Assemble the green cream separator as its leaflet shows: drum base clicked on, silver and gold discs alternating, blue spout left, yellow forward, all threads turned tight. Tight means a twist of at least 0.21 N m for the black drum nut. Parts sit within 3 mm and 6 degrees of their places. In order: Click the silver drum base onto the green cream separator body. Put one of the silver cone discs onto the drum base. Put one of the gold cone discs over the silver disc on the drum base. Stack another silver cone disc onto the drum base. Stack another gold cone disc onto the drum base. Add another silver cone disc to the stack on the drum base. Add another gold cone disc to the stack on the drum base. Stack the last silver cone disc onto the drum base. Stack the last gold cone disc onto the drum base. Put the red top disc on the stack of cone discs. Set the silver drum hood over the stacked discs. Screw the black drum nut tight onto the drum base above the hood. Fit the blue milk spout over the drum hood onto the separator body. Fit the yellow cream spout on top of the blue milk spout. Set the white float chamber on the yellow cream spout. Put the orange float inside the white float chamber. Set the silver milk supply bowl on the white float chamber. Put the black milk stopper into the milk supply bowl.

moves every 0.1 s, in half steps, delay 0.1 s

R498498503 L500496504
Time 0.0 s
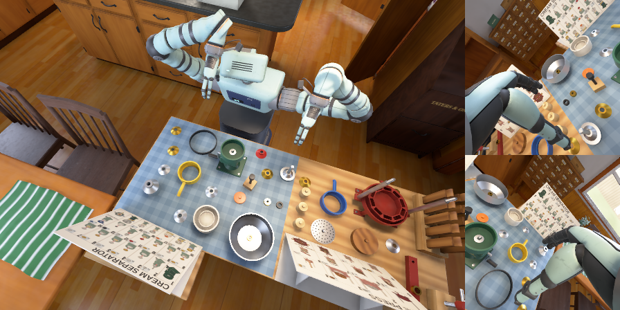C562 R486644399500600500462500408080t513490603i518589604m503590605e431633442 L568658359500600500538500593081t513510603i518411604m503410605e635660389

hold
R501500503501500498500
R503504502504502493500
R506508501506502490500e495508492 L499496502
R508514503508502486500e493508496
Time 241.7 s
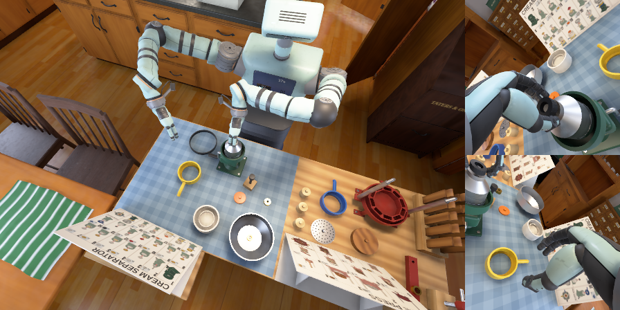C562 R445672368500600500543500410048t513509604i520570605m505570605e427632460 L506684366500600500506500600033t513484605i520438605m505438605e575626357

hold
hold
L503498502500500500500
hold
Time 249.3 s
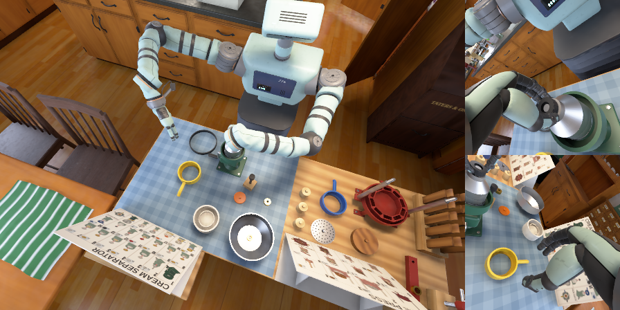C562 R446672367500600500543500410048t513509604i520570605m505570605e427632460 L507685366499600501519501402024t515479604i520443605m506443605e577663351

L502498501500500500500
hold
hold
hold
L500498504497498498500t498491498i500503499m500504498
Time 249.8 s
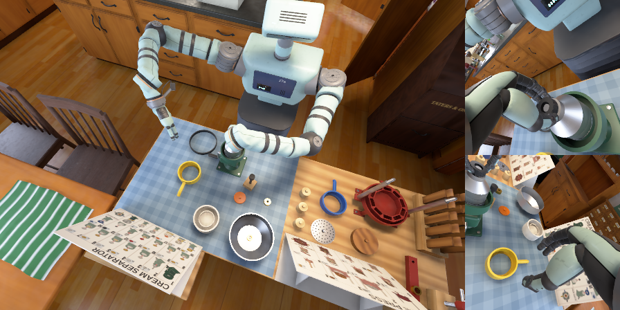C562 R445672368500600500543500410048t513509604i520570605m505570605e427632460 L507685366499600501519502402024t514479604i520443605m506442605e577664351

L500498504495496497500t500499500i500501500m500501500
L500498504497490498500t500501500i500499500m500499500
L500498504498482499500t500501500i500498500m500498500
L502498504499468497500t500501500i500497500m500497500
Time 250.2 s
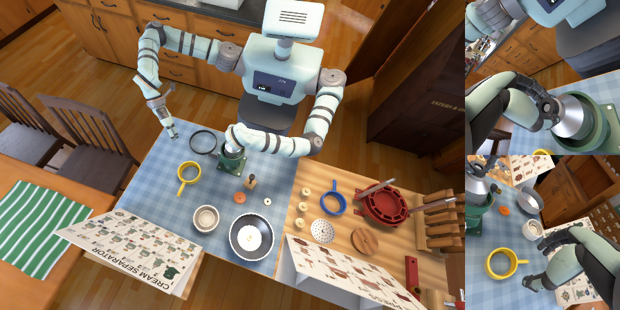C562 R445672367500600500543500410048t513509604i520570605m505570605e427632460 L507685366500600500525500403027t515482604i520442605m506442605e578664350

L503496502498450499500t499501500i500497500m500497500
L503496502500428500500
L505498503500410500500
L505498503500402500500e556510486
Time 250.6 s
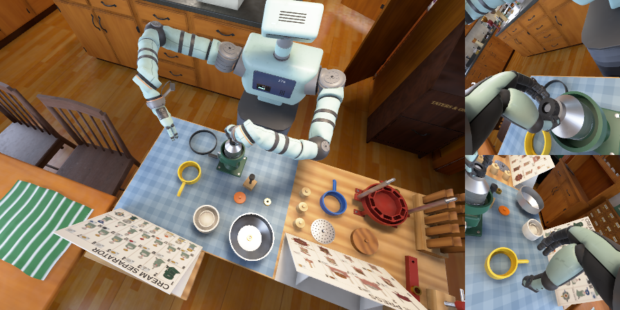C562 R445672367500600500543500410048t513509604i520570605m505570605e427632460 L507685366501600500564499423031t514483604i520439605m506439605e585667348

L503496502499402502500
L502496501499402502500m500499500e535480489
L501498503500402500500i500499500
L501498503500400500500t499500500e500452496
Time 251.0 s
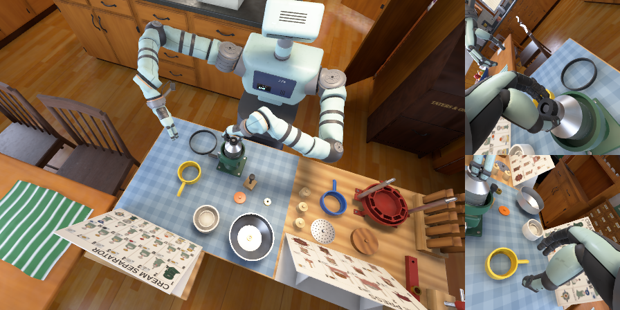C562 R445672368500600500543500410048t513509604i520570605m505570605e427632460 L507685366501600499599499488032t514483604i520439605m506438605e596665345

L502496501499400502500
L502496501499400502500
L502496501499400502500
L500496500500402500500
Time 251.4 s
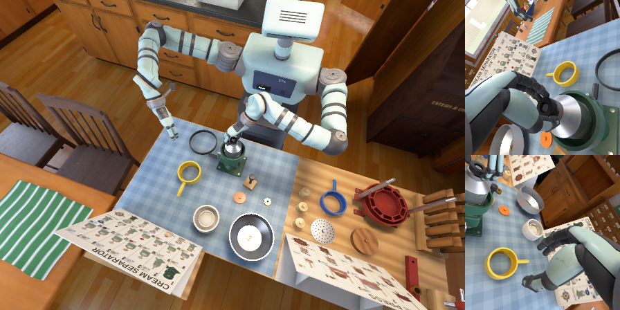C562 R445672368500600500543500410048t513509604i520570605m505570605e427632460 L507685366501600499581499559033t513483604i520438605m506438605e593651345

L502496501502400501500
L502496501499400502500
Re499502497 L502494501497408501500e430420563
L503494502499442502500
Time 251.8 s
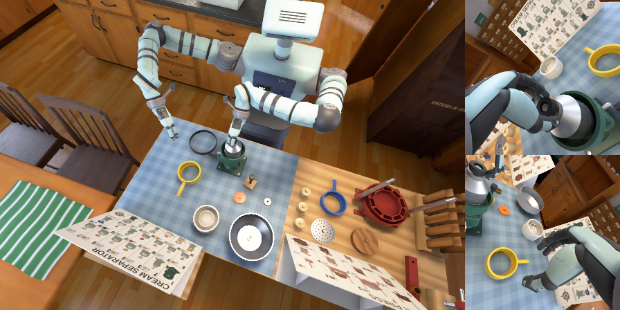C562 R445672367500600500543500410048t513509604i520570605m505570605e427632460 L507685366501600500520500598033t513483604i520438605m506438605e578629354

L503496502499478502500
L504496500500496500500
hold
Lt500497500i500502500m500503500
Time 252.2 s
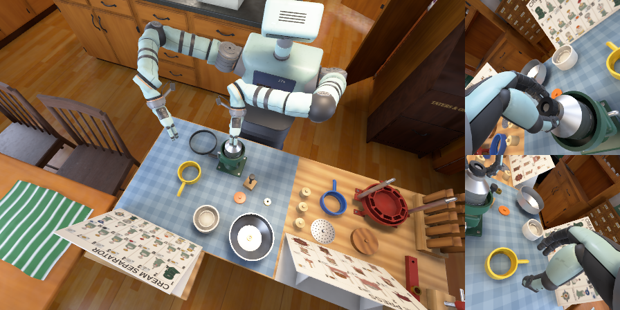C562 R445672367500600500543500410048t513509604i520570605m505570605e427632460 L507685366500600499502501600033t513483604i520438605m506438605e573623359

L501498503500506500500t500495500i500504500m500506500
L502498501502514501500
L504498500502524501500t500496500i500504500m500500499
L504498500500534500500t500498500i499501500m500503499
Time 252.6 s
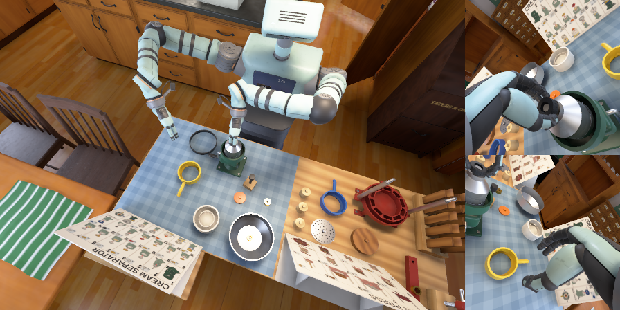C562 R445672368500600500543500410048t513509604i520570605m505570605e427632460 L507685366500600500510500600027t513480605i520441605m506440606e574624358

L501498503500552500500t500491498i499503499m499505498e537560460
L501498503502568501500t500489497i499504499m499507498
L503498502502586501500t500488497i500505499
L503498502500602500500t501488497i500506499m500507498
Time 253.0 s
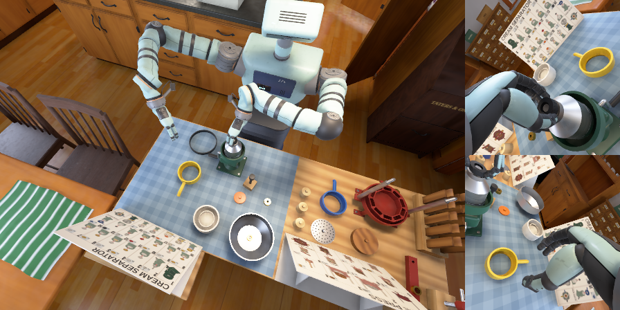C562 R445672367500600500543500410048t513509604i520570605m505570605e427632460 L507685366501600501551499586025t513479604i520441605m505441605e582635350

L503498502500608500500t501486496m500508497
L503498502500608500500i499507499e551602487
L503498502499608502500
L503498502499608502500
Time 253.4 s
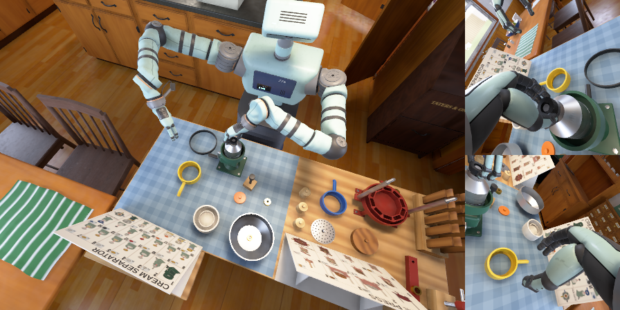C562 R445672367500600500543500410048t513509604i520570605m505570605e427632460 L507685366501600500597499523024t513479604i520442605m505441605e595657344

L502498501500608500500e486550508
L502498501500610500500
L502498501500610500500
L502498501500608500500
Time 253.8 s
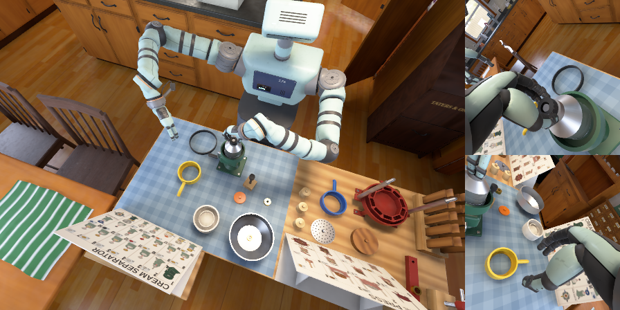C562 R445672367500600500543500410048t513509604i520570605m505570605e427632460 L507685366501600500583500444024t514479604i520442605m505442605e593668346

L503498502500610500500t499485496i499506498m501507498
L502498504499602502500
L501498503497564501500
hold
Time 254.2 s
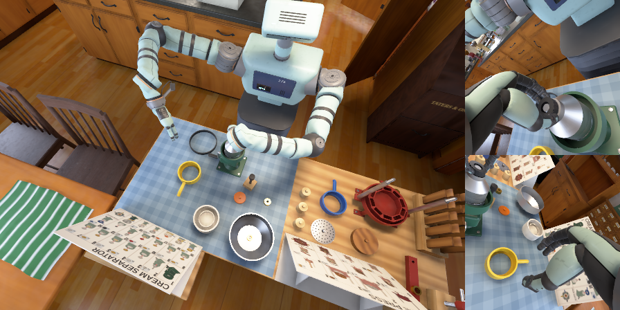C562 R445673367500600500543500410048t513509604i520570605m505570605e427632460 L507685366500600501523501403024t514479604i520442605m506442605e580664349

hold
L503496502498502499500
Lt498485496m500506499
hold
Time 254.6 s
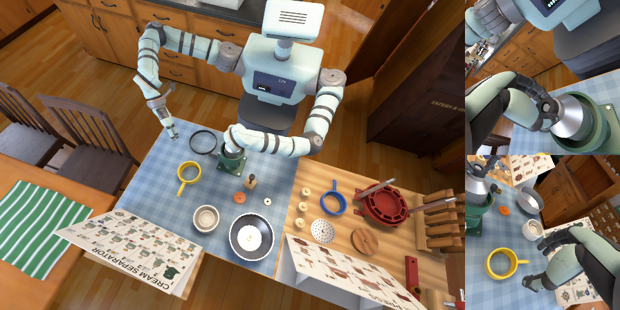C562 R445672367500600500543500410048t513509604i520570605m505570605e427632460 L507685366500600501518501402025t514479604i520442605m506442605e577662350

Lt498488497i500504499m500505499
L502498504497498501500t499496499i500501500m500502499
L502498504497494501500t500501500i500499500m500500499
L502498504498490499500t500501500i500498500m500498500
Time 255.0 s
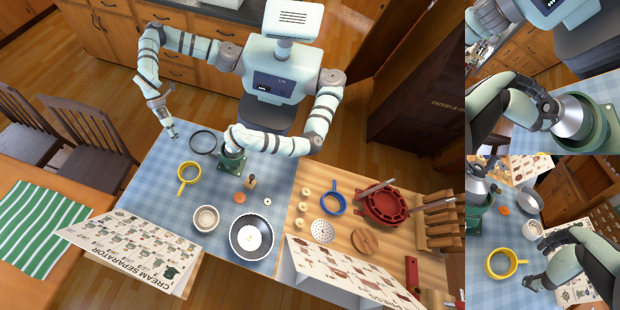C562 R445672367500600500543500410048t513509604i520570605m505570605e427632460 L507685366499600501519501402026t514481604i520442605m506442605e577662350

L503498502498482499500t500501500i500497500m500497500
L503496502498466499500t500501500e520518494
L503498502498448499500
L504498500500428500500t501500500
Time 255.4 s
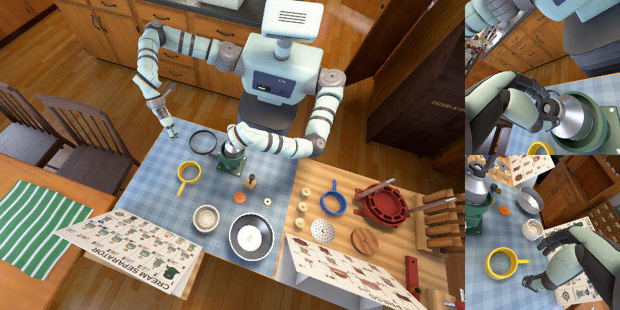C562 R445672367500600500543500410048t513509604i520570605m505570605e427632460 L507685366501600500539499408032t513483605i520439605m506439605e580664349

L504496500500410500500
L503496502499402502500m500499500e556508486
L502498504499402502500
L501498503500402500500t499500500i500499500e534480491
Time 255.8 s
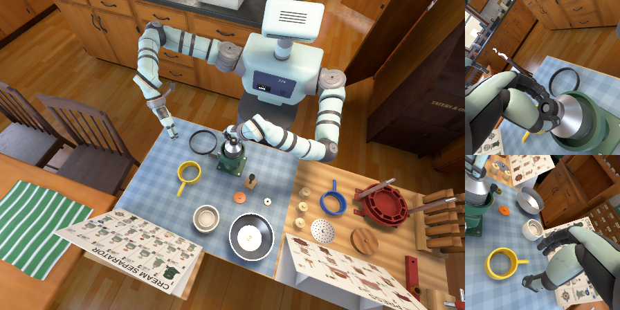C562 R446672367500600500543500410048t513509604i520570605m505570605e427632460 L507685366501600499588499453032t514483604i520439605m506438605e592667346

L502496501500402500500
L502496501499402502500
L502498501499400502500e481442500
L502496501501400503500
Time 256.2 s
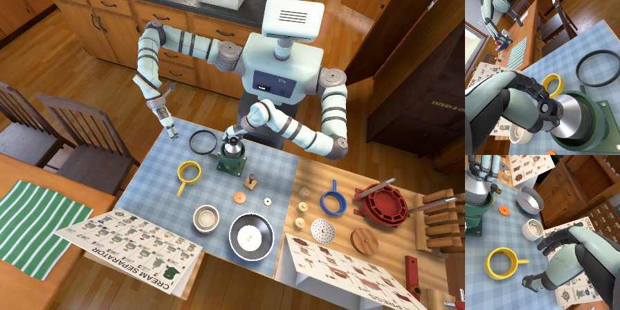C562 R445672368500600500543500410048t513509604i520570605m505570605e427632460 L507685366501600499597499525033t513483604i520438605m506438605e597658344

L502496501501400503500
L501496503500400500500
L502496501500400500500
L502496501500402500500
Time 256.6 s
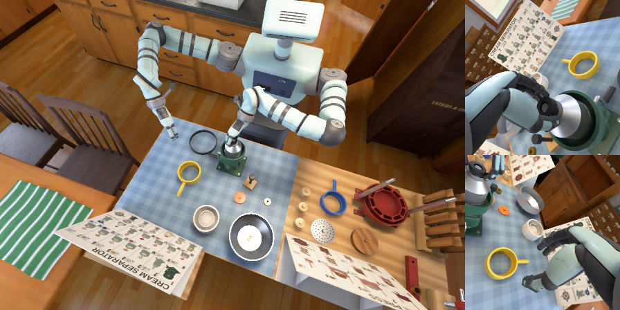C562 R445672367500600500543500410048t513509604i520570605m505570605e427632460 L507685366501600500554500584033t513483604i520438605m506438605e586640348

L502494501499408502500
L502494501497442501500e455456542
L503496502500478500500
L504498500
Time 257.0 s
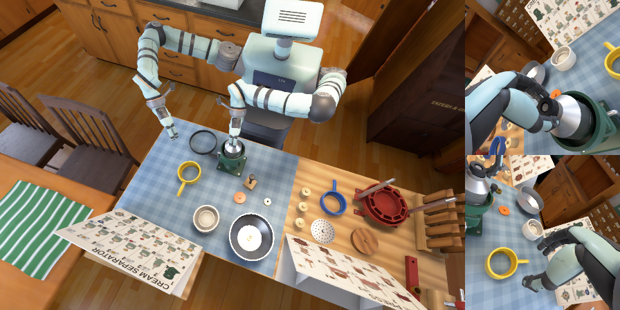C562 R445672368500600500543500410048t513509604i520570605m505570605e427632460 L507685366501600499503501600033t513483604i520438605m506438605e573623359

hold
hold
hold
L501496503500506500500t500495500i500504500m499505500
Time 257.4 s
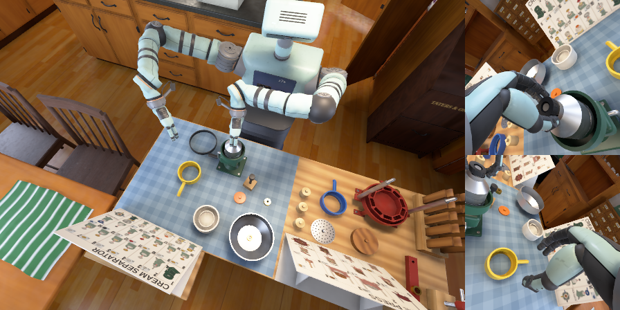C562 R445672367500600500543500410048t513509604i520570605m505570605e427632460 L507685366500600500502500600033t513483604i520438605m506438605e573623359

L502496501499514502500
L504496500499524502500t500495500i500504500m500505500
L504498500500534500500t500496500i500504500m500499500
L503498502500552500500t499500500i500502500
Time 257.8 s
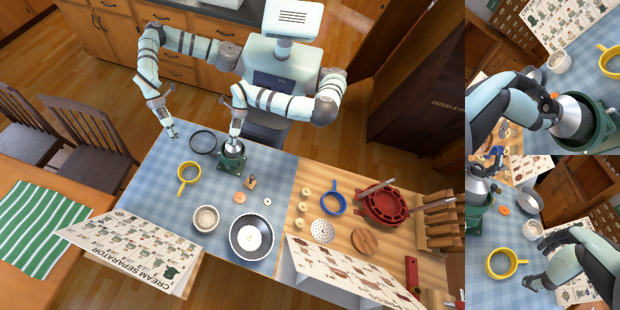C562 R445672367500600500543500410048t513509604i520570605m505570605e427632460 L507685366500600499516501599026t514480605i520442605m505441606e575625357

L503498502500568500500t499494499m500504499e548580454
L503498502501586498500t500488497i499504499m500508498
L504498500502602501500t500483495i499507498m500510497
L504498500502608501500
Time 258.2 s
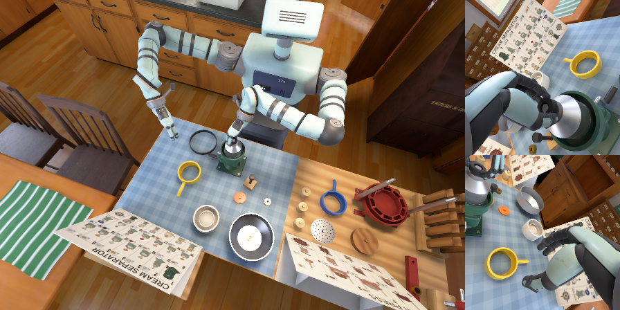C562 R445672367500600500543500410048t513509604i520570605m505570605e427632460 L507685367501600500567499574024t514478605i520443605m505441606e585640348

L504498500500608500500t500484495i499508498m500509497
L502498501500608500500t499484495
L502498501502608501500m500510497e510570504
L502498501502608501500i499507498
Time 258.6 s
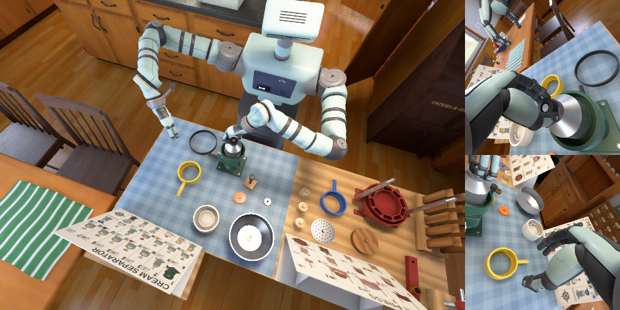C562 R445672367500600500543500410048t513509604i520570605m505570605e427632460 L507685366501600499600499502023t515478604i520443605m505441605e597659344

L502498501502608501500
L502500501503610499500e448518515
L502498501501610498500
L501498503500610500500t497484495m500509497
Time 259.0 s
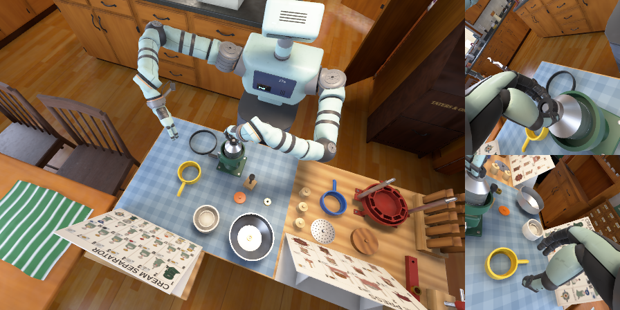C562 R445672368500600500543500410048t513509604i520570605m505570605e427632460 L507685366500600499570499429023t515478604i520444605m505442605e591667346

L501498503500602500500
L501496503500562500500
L501496503500522500500
hold
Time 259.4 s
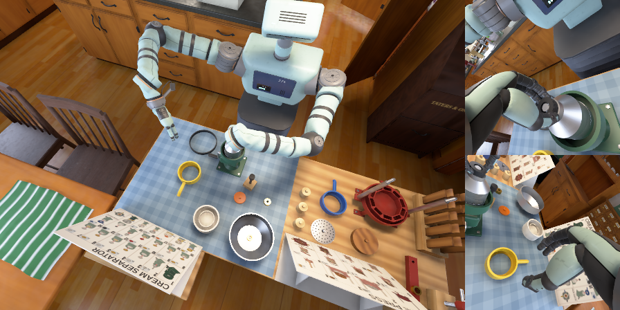C562 R445672367500600500543500410048t513509604i520570605m505570605e427632460 L507685366499600500519500402023t515479604i520444605m505442605e578663350

hold
L500496504499498497500t497487497i499505499m500506498
L500496504499496497500t499496499i500502499m500502499
L500496504501490498500t500501500i500499500m500499500
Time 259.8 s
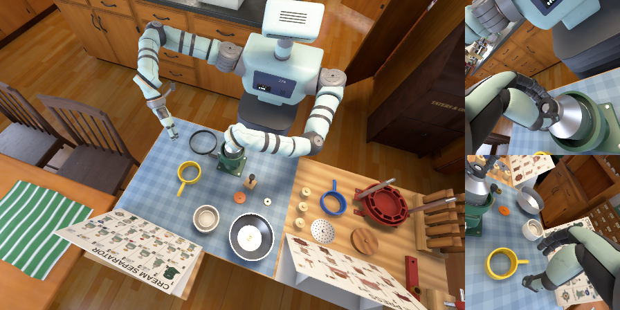C562 R446672367500600500543500410048t513509604i520570605m505570605e427632460 L507685366500600500519500402023t515479605i520444605m505442605e578662350

L500498504500480500500t500501500i500498500m500498500
L501498503498466499500t500501500i500498500m500498500
L502496501500450500500t500501500i500497500m500497500
L503496502500428500500t500502500m500497500e548526488
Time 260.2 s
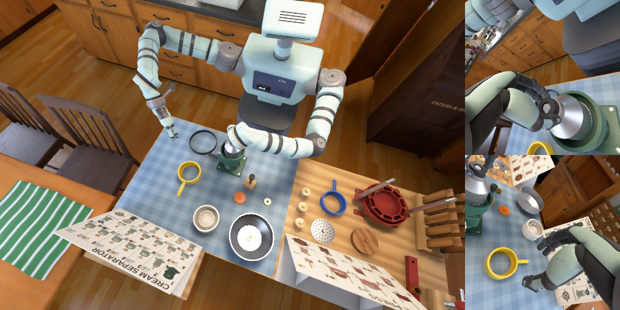C562 R445672368500600500543500410048t513509604i520570605m505570605e427632460 L507685366501600499538499408028t515482605i520442605m506440605e580664349

L503498502500410500500i500498500
L503498502500402500500
L503496502499400502500
L502496501499400502500t499500500e535478489
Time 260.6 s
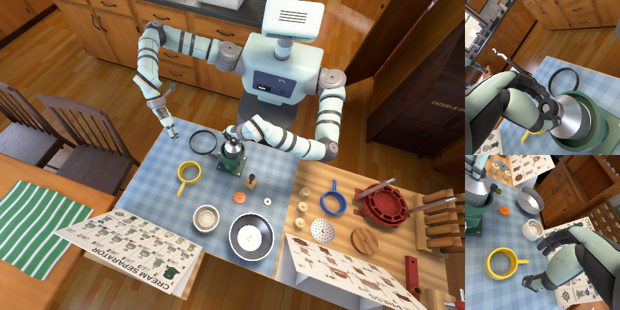C562 R446672367500600500543500410048t513509604i520570605m505570605e427632460 L507686366501600499588498452032t515484605i520439605m506438605e592666346

L501498503500402500500
L501498503500402500500t498500500i500499501
L502496501499402502500e483442501
L502496501499400502500
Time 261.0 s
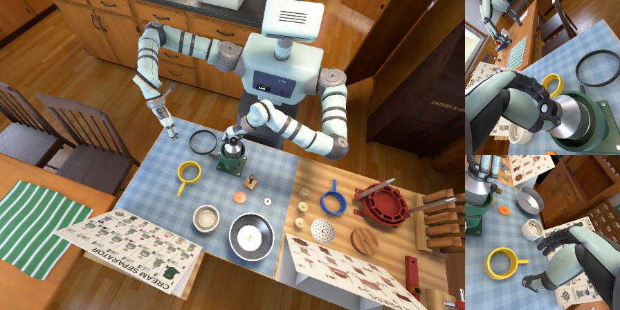C562 R445672367500600500543500410048t513509604i520570605m505570605e427632460 L507686366502600499597499525033t514484605i521439605m506438605e597657344

L502496501501400503500
L502496501501400503500
L502496501500400500500
L502496501500400500500
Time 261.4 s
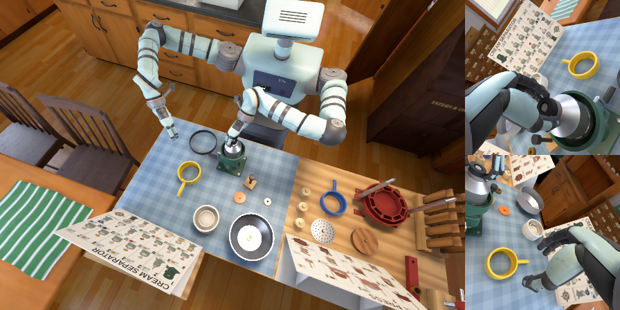C562 R445672367500600500543500410048t513509604i520570605m505570605e427632460 L507686366500600500554500584033t513484605i521438606m506438605e586640348

L502494501497408501500
L502494501497442501500
L503496502500478500500
hold
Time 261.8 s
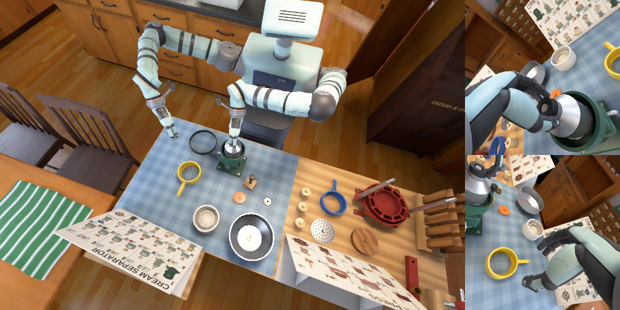C562 R445672368500600500543500410048t513509604i520570605m505570605e427632460 L506685366501600499503501600033t513484605i521438606m506438605e573622359

hold
hold
hold
L501496503500504500500t500494500i499507500m500505500
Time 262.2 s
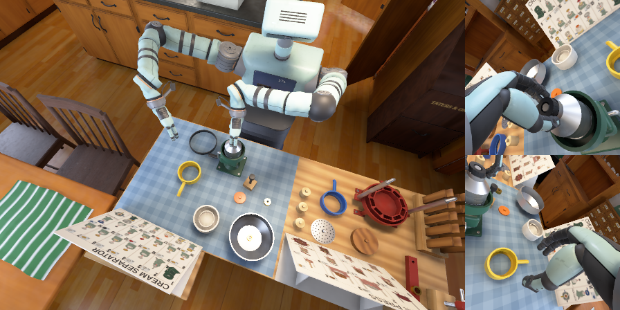C562 R445672367500600500543500410048t513509604i520570605m505570605e427632460 L507685366501600500502500600033t513484605i521438606m506438605e573622360

L502496501502510501500e510520485
L504498500502516501500t500494500i500507500m500506500
L503498502499520502500t500498499i500503499m500502499
L502498504499518502500t500488497i499507498m500505498
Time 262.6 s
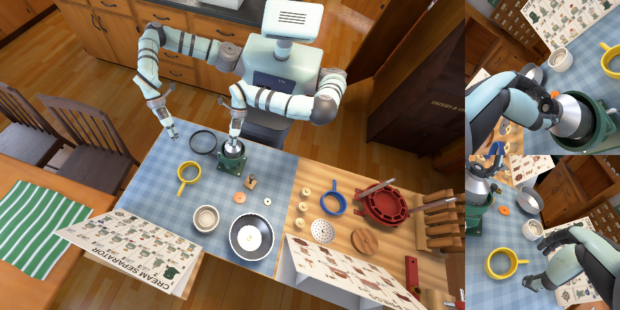C562 R445673367500600500543500410048t513509604i520570605m505570605e427632460 L507685366500600500511500599026t514481605i520442606m505441606e574624358

L502498504500516500500t501478493i498512496m500509496
L503498502500514500500t501472490i498515495m499513495
L503496502500514500500t500480494i498512497m500509497
L503496502500514500500t500482495i498511497
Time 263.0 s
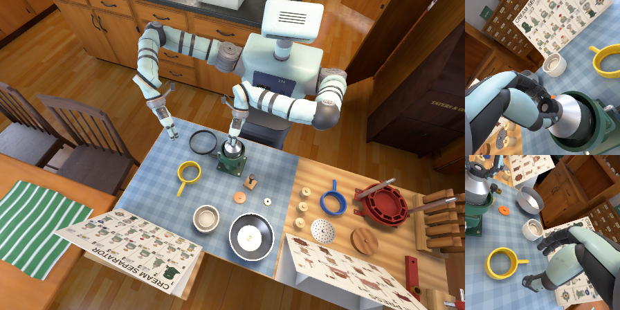C562 R445672368500600500543500410048t513509604i520570605m505570605e427632460 L507685366500600499523501597023t514478604i520443605m505441605e577627355

L504496500500516500500
L503496502500530500500t500481494m500509497
L503498502500544500500t499478492i499513496m500510496e534556469
L503498502502550501500t499476491i499514496m499511496
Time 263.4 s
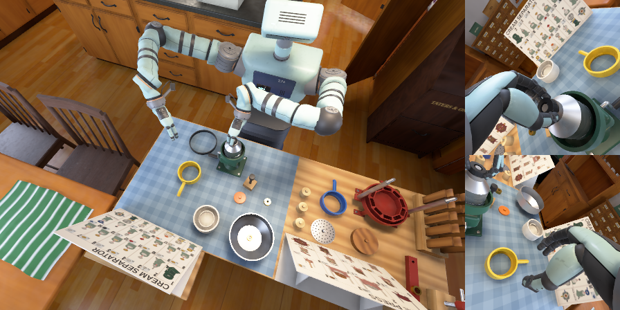C562 R445672367500600500543500410048t513509604i520570605m505570605e427632460 L507685366501600499541500591023t516478604i520444606m505442605e580631352

L504498500502552501500t498475491m499512496
L503498502500552500500
L502498501500550500500t496476491
L502498501500538500500
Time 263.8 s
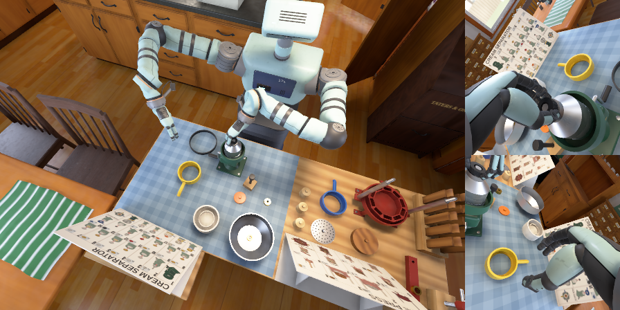C562 R445672367500600500543500410048t513509604i520570605m505570605e427632460 L507685366500600499572500570020t519477604i521445606m503443605e588643347

L503496502500498500500t491476490
hold
hold
Lt490476490m502511495
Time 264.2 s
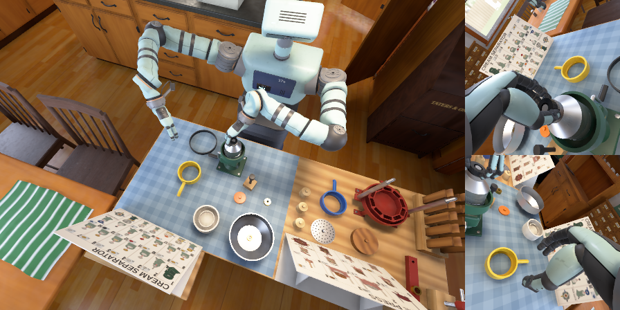C562 R445672368500600500543500410048t513509604i520570605m505570605e427632460 L507685366500600499574500567020t519477604i521445605m503443605e590645346

hold
hold
L504498500500508500500t488476490m501512495
L506498499502514501500
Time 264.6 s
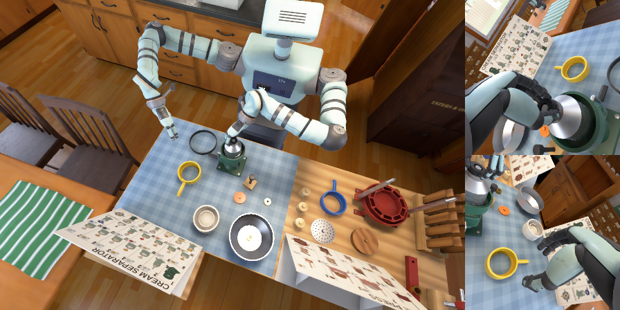C562 R445672368500600500543500410048t513509604i520570605m505570605e427632460 L506685366500600499574500567020t518477604i521445605m505442605e590645346

L507498497502518501500
L507498497500520500500
L507498497500516500500t488476490
hold
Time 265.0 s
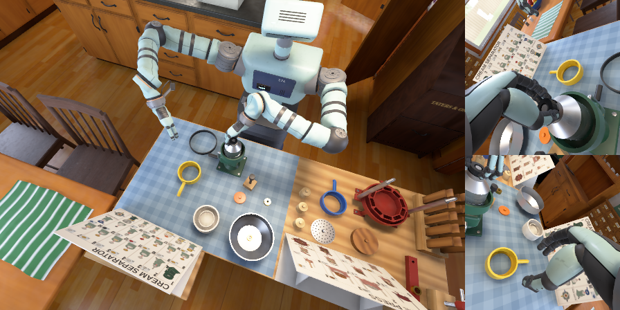C562 R445672368500600500543500410048t513509604i520570605m505570605e427632460 L507685366500600500582500558020t518477604i521445605m505442605e592648345

hold
L507496497500508500500
L507496497500516500500
L507498497500520500500
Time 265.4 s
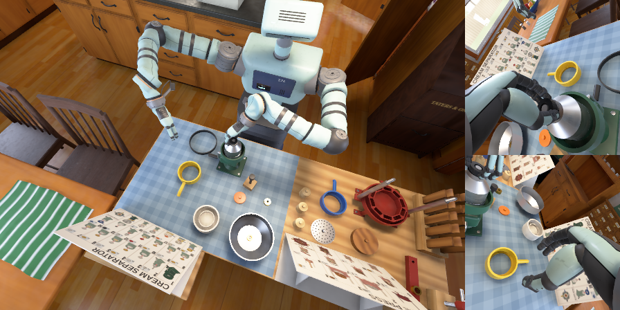C562 R445672368500600500543500410048t513509604i520570605m505570605e427632460 L507685366500600500584500554020t518477604i521445606m505442605e593650345

L507496497500520500500
hold
L505498496498506499500
hold
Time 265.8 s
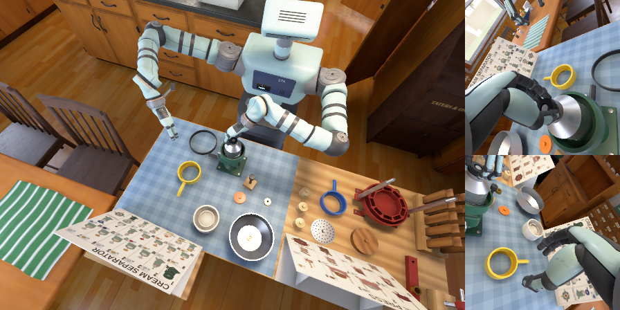C562 R445672368500600500543500410048t513509604i520570605m505570605e427632460 L507685366500600500589500545020t519477604i521445606m505443605e595652344

hold
L506496499t492482493i499509497m500508497
L504494500t496494498i500503499m500503499
L503492499t500501500i500499500m500499500
L503488502t499502500i500499500
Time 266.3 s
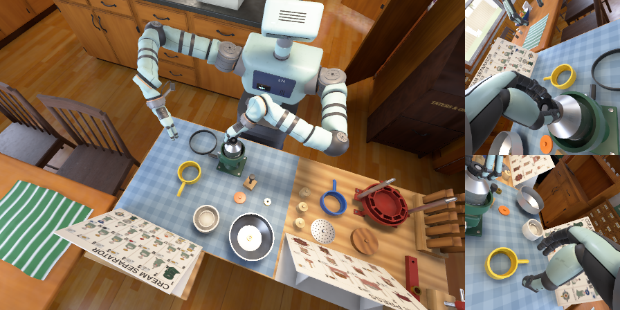C562 R445673367500600500543500410048t513509604i520570605m505570605e427632460 L507685366500600500589500545020t520477604i521445606m505443605e595652344

L503480502t498502500i500498500m500498500
L503474502t498502500i500498500m500498500
L503472502t498505500i499493500m500494500
L502472501t496509500i499491499m500491500
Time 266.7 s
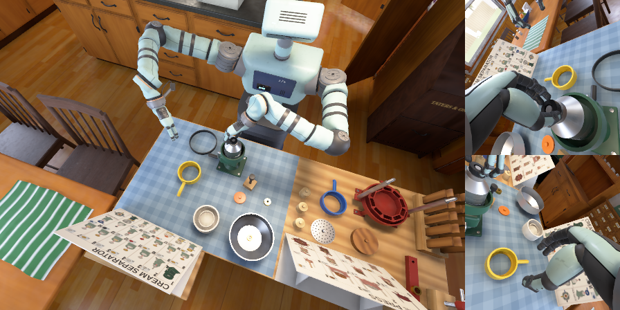C562 R445672367500600500543500410048t513509604i520570605m505570605e427632460 L507682366500600500590500544026t519479604i521442606m505440605e594650344

L502482501t496507500m500494500
Lt496505500i500496500
hold
Lt498501500
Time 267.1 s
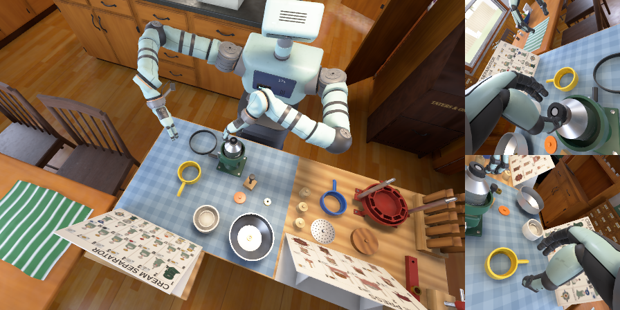C562 R445672367500600500543500410048t513509604i520570605m505570605e427632460 L507679366500600500590500544041t515487604i520434605m505433605e594647345

hold
hold
hold
L504498500
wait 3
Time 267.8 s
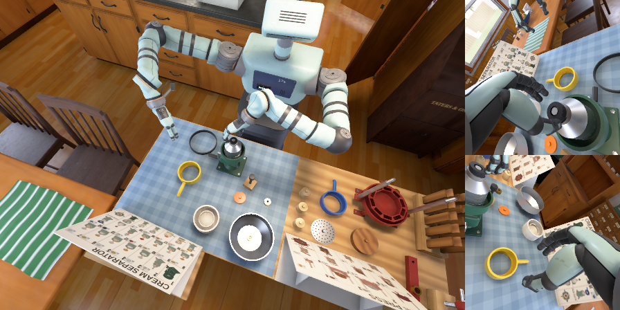C562 R445672367500600500543500410048t513509604i520570605m505570605e427632460 L507679366500600500590500544042t513488604i520433606m505433605e594647345

Lt499501501i500498500
Lt499511501i500487498m500493500
Lt500526497i499471493m500479497
Lt500536489i498464487m499464490
Lt498532485i497469486m499466488
Lt498520487
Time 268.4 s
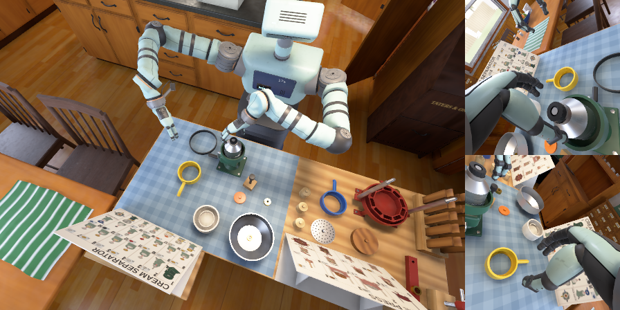C562 R445672367500600500543500410048t513509604i520570605m505570605e427632460 L507679366500600500590500544081t513511603i520408600m505414603e594647345

Lt501509493m499488493
Lt502503496i500498498
hold
L520502494500492500500t499499500i500502501m500501500
